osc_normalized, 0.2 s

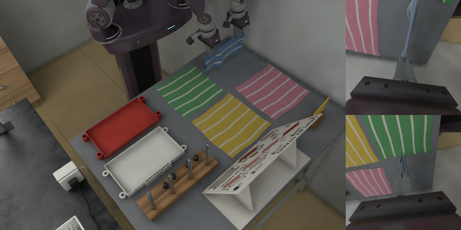R 289 186 180, -2 15 -99, -99 -11 0, 2. L 268 360 182, -2 14 -99, -99 -12 0, 2. Base. Camera 1123 -462 1122, -54 27 -80, 54 84 -8

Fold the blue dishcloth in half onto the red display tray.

[0.070, -0.167, 0.055, 0.000, 0.000, 0.000, 1.00, 0.073, -0.163, 0.060, 0.000, 0.000, 0.000, 1.00, 0.000, 0.000, 0.000]
